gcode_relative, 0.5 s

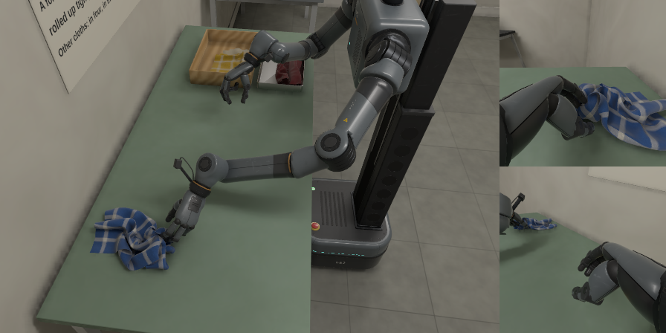R 521 67 144, -3 43 -90, 96 25 9, 34, tips 17 22 124, 26 72 124, 6 72 124, -13 40 66. L 671 560 43, 62 9 -78, 13 -99 -1, 41, tips 17 -18 123, 26 -76 125, 6 -76 125, -13 -40 67. Base. Camera 391 1151 963, 5 -68 -73, -100 -8 1

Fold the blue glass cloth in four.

T1 G91 G1 X0.0 Y0.0 Z0.0 A0.0 B0.0 C0.0 S34.1
T2 G91 G1 X2.3 Y0.9 Z-8.9 A-1.2 B7.5 C-2.4 S41.7
